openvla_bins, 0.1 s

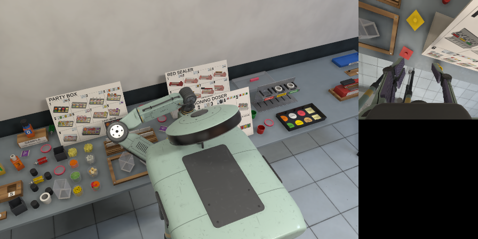R 40 62 1510, 0 70 72, 79 -44 43, 64. Base. Camera 2107, 0 -69 -72

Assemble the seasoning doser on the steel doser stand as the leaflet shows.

128 128 128 128 128 128 137 127 132 128
